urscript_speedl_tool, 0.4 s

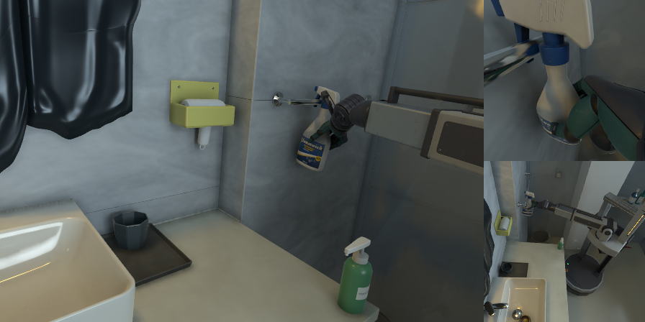R 274 200 1052, -51 67 54, 73 1 68, 50, tips 17 16 122, 22 80 123, 4 81 123, -12 79 119, -28 78 107. Camera 1279, 2 27 96, 100 -8 0

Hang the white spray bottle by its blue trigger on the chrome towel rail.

speedl(in_tool([-0.001, 0.000, 0.003, 0.00, 0.00, 0.00]), a=5)
rq_move(120)
set_thumb([-0.010, -0.102, 0.038])
set_index([0.004, 0.061, 0.008])
set_middle([-0.001, 0.031, 0.006])
set_ring([0.000, 0.015, 0.001])
set_little([0.000, -0.002, 0.001])
